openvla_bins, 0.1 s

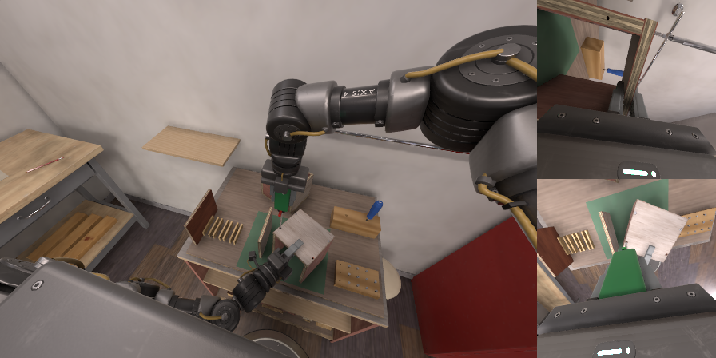R 41 57 563, 0 68 73, 96 21 -20, 42. L 99 217 650, 74 -49 46, 0 -69 -73, 11. Base. Camera 805, 0 -69 -73

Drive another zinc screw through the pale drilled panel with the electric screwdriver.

128 129 129 128 128 128 73 128 128 128 128 128 128 0 128 128 128
